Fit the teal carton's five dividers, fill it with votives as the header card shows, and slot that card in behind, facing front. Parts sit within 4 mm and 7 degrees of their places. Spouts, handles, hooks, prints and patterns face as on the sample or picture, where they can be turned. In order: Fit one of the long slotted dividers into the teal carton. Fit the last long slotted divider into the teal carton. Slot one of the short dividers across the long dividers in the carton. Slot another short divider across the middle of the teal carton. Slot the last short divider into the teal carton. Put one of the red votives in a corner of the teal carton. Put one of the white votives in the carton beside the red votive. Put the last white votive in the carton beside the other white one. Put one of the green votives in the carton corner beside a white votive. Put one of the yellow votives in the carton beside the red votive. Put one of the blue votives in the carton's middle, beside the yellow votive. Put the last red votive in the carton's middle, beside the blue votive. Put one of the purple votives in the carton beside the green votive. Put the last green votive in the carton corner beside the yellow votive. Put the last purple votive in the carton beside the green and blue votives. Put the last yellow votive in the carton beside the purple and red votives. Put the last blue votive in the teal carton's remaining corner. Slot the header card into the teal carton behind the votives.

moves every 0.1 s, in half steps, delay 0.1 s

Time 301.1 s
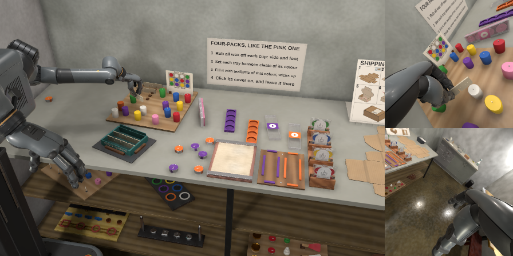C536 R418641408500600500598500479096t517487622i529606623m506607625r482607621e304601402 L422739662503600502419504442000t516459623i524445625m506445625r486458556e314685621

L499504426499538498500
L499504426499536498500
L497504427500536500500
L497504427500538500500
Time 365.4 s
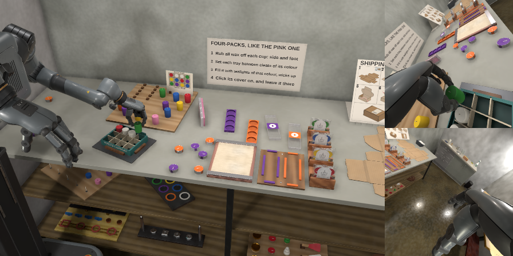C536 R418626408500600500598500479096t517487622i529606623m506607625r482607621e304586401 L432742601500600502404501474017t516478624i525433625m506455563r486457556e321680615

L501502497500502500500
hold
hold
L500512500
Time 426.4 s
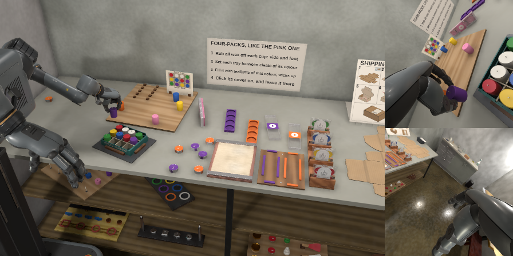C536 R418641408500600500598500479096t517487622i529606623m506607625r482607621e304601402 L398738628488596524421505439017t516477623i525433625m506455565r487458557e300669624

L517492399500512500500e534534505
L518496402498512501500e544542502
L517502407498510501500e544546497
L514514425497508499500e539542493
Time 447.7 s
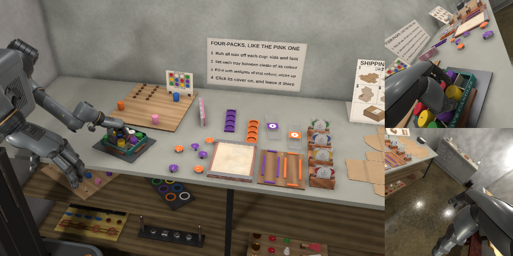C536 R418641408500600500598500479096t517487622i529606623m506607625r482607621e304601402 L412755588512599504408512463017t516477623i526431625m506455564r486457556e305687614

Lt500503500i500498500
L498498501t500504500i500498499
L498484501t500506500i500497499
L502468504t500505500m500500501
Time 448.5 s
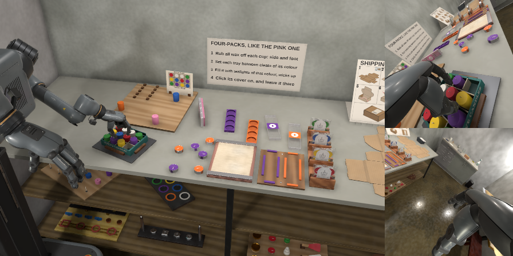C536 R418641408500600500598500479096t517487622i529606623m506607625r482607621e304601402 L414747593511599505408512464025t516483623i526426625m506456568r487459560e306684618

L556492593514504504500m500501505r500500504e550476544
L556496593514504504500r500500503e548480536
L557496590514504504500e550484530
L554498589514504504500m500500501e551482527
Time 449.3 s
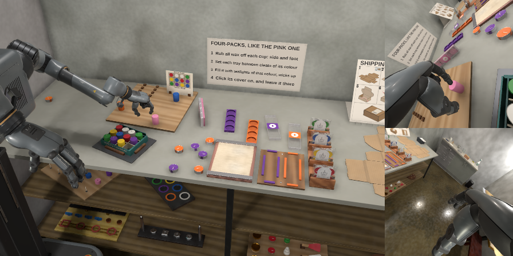C536 R418641408500600500598500479096t517487622i529606623m506607625r482607621e304601402 L438744632505597524405512471025t517483623i526425625m506456575r487460567e327675632

L555498591514504504500
L554498589514504504500
L554498589514504504500
L555498591514504504500
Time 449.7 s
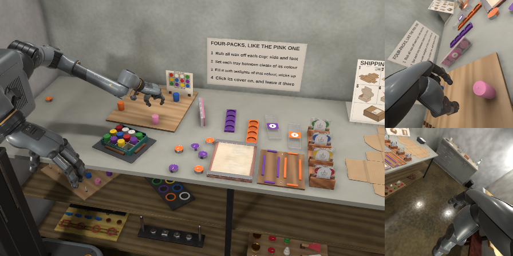C536 R418641408500600500598500479096t517487622i529606623m506607625r482607621e304601402 L449744652502594533404510476025t517483623i526425625m506456575r487460567e339672635

L555500591514504504500e568494496
L556498588515504503500
L555500586515504503500
L550504582514504504500
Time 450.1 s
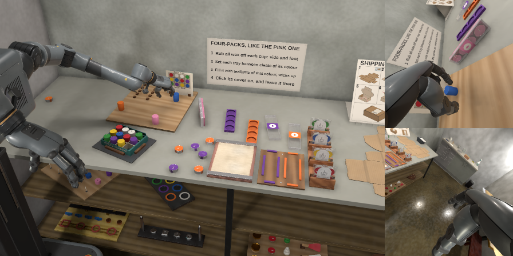C536 R418641408500600500598500479096t517487622i529606623m506607625r482607621e304601402 L461743672500591542403509479025t517483623i526425625m506456575r487460567e354672634

L543508568511504503500
L534512552508504503500
L522514533505504502500
L513514516504502500500
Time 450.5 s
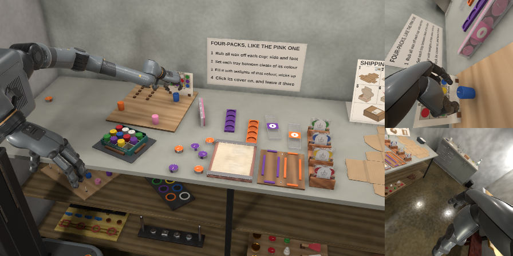C536 R418641408500600500598500479096t517487622i529606623m506607625r482607621e304601402 L470745688498587549402508482025t517483623i526425625m506456575r487460567e370674627

L505510504
hold
hold
hold
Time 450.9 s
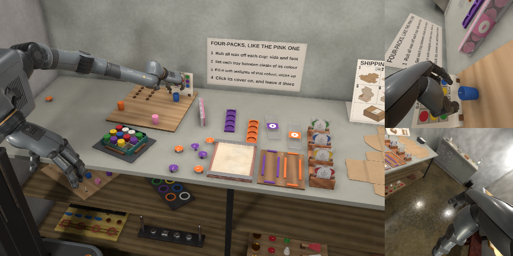C536 R418641408500600500598500479096t517487622i529606623m506607625r482607621e304601402 L472746690498586551402508483025t517483623i526425625m506456575r487460567e374676624

L502512499
L501524497
L501530497
L502528499501500502500t500498500i500502500
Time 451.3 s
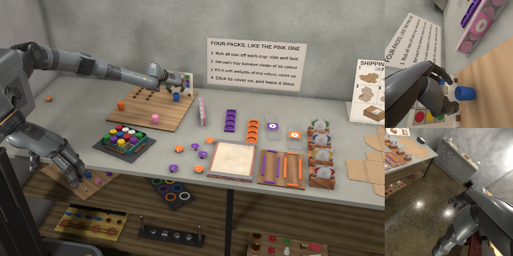C536 R418641408500600500598500479096t517487622i529606623m506607625r482607621e304601402 L472750690498586551402508483025t517483623i526425625m506456575r487460567e376677623

L501524497t500495500i500504500
L500516500
L500510500t500496500i500504500
L500502500t500497500i500504500
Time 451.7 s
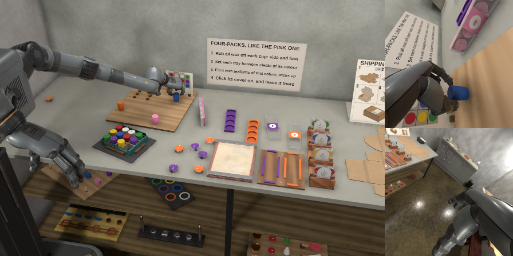C536 R418641408500600500598500479096t517487622i529606623m506607625r482607621e304601402 L472755690498586551402507483019t517478623i526429625m506456575r487460567e381680618

Lt500497500i500504500
Lt500501500i500499500
Lt500497499i500503499m500500499r500500499
Lt501493499i500507499m500500497r500500497
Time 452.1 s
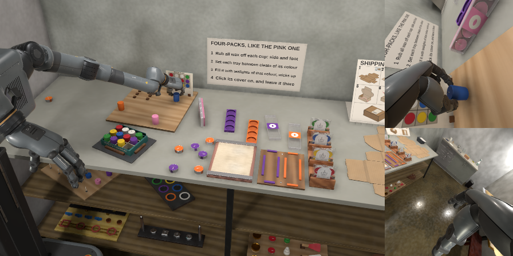C536 R418641408500600500598500479096t517487622i529606623m506607625r482607621e304601402 L472755690498586551402507483018t517478623i526430625m506456575r487460567e381680618

Lt501490498i499509498
Lm500500497r500500497
L500496500t501490498i499510498m500500497r500500497
L499482498m500500497r500500497
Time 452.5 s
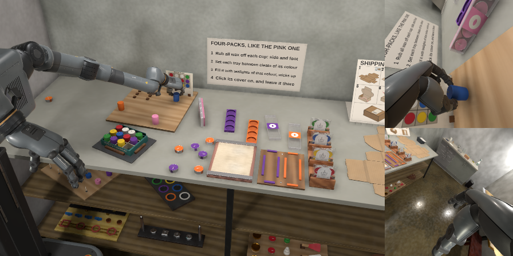C536 R418641408500600500598500479096t517487622i529606623m506607625r482607621e304601402 L472755690498586551402507483016t516476623i525432625m506456571r487460563e381680618

L494466494m500500497r500500497
L483454473499498498500m500500497r500500497
L472450447497496499500
L463456427m500500497r500499498
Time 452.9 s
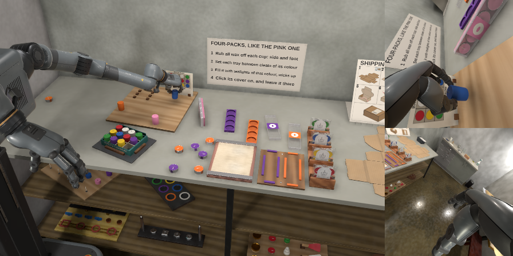C536 R418641408500600500598500479096t517487622i529606623m506607625r482607621e304601402 L470747686498586551402508482016t516476623i525432625m506456568r487460559e372677625

L457466410498496501500e426472539
L453478403498494501500e434478528
L452486401498494501500m500499498r500499499e444486518
L452488401498494501500e453494509
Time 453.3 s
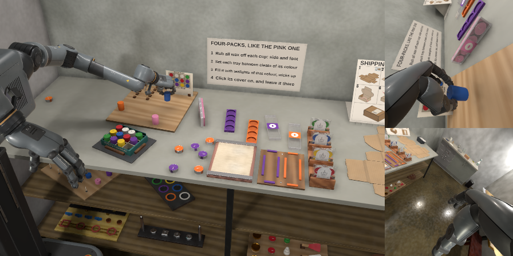C536 R418641408500600500598500479096t517487622i529606623m506607625r482607621e304601401 L461740666496586550403508479016t516476623i525432625m506456565r487459558e355672634

L452488401497494499500e460498505
L452490401e467502502
L452490401498494501500e472508499
L454488400e479512495
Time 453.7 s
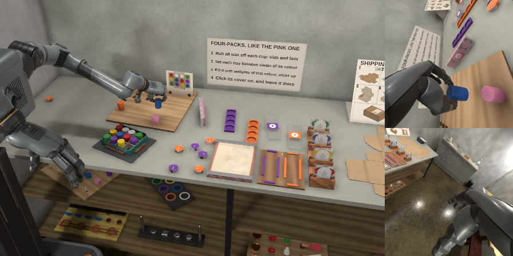C536 R418641408500600500598500479096t517487622i529606623m506607625r482607621e304601402 L449737642495587549404509475016t516476623i525432625m506455564r487458557e344671635

L454490400498494501500e484514495
L454490400498494501500
L452490401498494501500
L452488401498494501500
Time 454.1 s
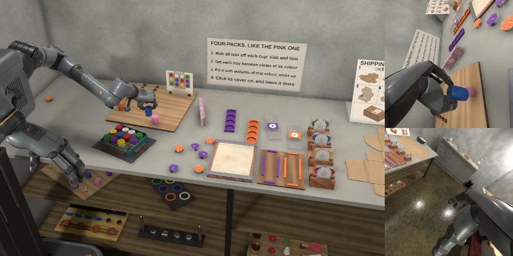C536 R418641408500600500598500479096t517487622i529606623m506607625r482607621e304601402 L441734623494587548404509472016t516476623i525432625m506455564r487458557e341674634

L454488400e504532482
L454490400500496500500e511536478
L454492400500494500500e516542474
L455502402498494501500e518548466
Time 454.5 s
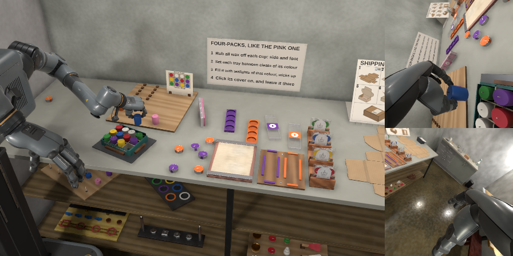C536 R418641408500600500598500479096t517487622i529606623m506607625r482607621e304601402 L429732599493588548406510467016t516476623i525432625m506455564r487458557e342683629

L457514405498496501500e517550459
L467530425e513544461
L477542449499498503500e506534469
L487542475t503490498i499510497r500499499e503522480
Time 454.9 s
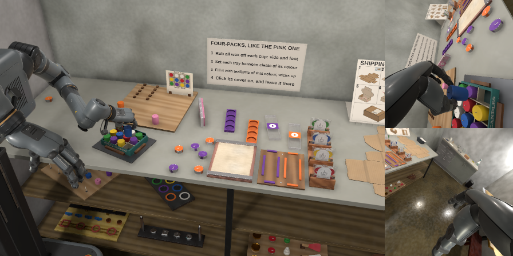C536 R418641408500600500598500479096t517487622i529606623m506607625r482607621e304601402 L422736584492588547407510465016t516476623i525432625m506455564r487458557e344691623

L495532491e500510491
L499518498
hold
hold
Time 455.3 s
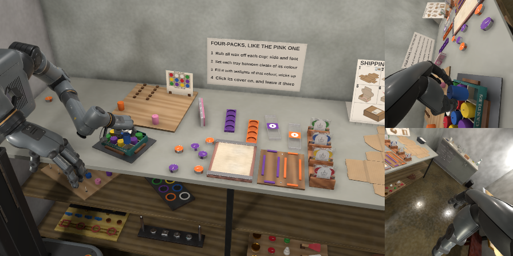C536 R418641408500600500598500479096t517487622i529606623m506607625r482607621e304601402 L421742582491588547407509465016t517476623i525432625m506455564r486457556e345694620

hold
L499512498501500497500
L499526498502500495500
L499534498
L500534500
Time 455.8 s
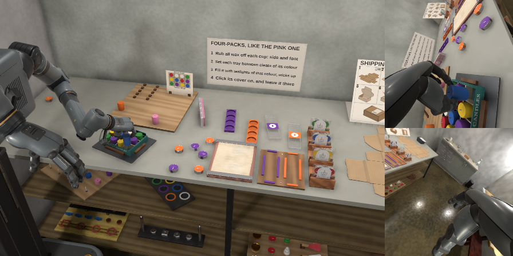C536 R418641408500600500598500479096t517487622i529606623m506607625r482607621e304601402 L421746582493588547407511465016t517476623i525432625m506455564r486457556e344695619

L500534500
L500530500
L500524500
L500518500
